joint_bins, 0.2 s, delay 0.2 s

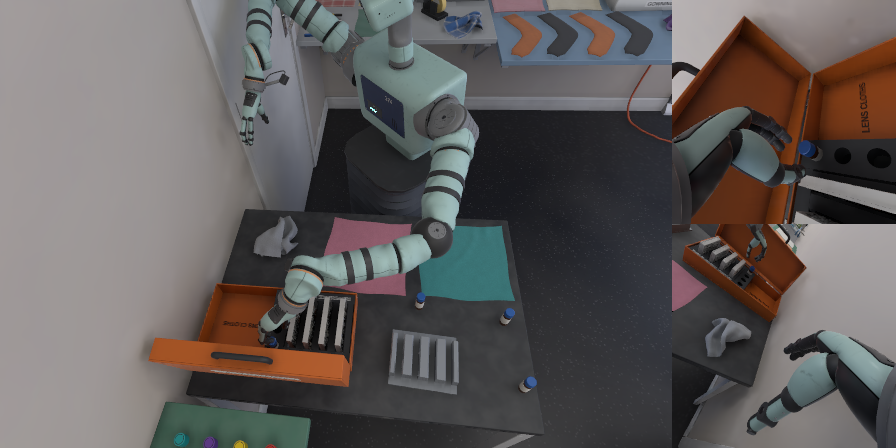R joints -34 135 54 123 113 -46 49, 431 -178 273, 0 0 -100, 86 50 0, 81, tips 13 -10 103, 18 89 104, 3 90 105. L joints 68 55 -49 67 77 -68 48, 688 322 130, 5 -1 -100, -100 -3 -5, 30, tips 13 -18 105, 18 -61 105, 3 -61 105. Torso joints 243. Base. Camera 709 719 1010, -29 -52 -80, -81 57 -8

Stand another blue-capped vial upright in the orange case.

128 128 128 127 128 128 128 255 128 128 128 128 128 128 128 128 128 110 154 132 168 126 123 155 113 128 128 128 128 128 128 128 128 128 128 128 128 128
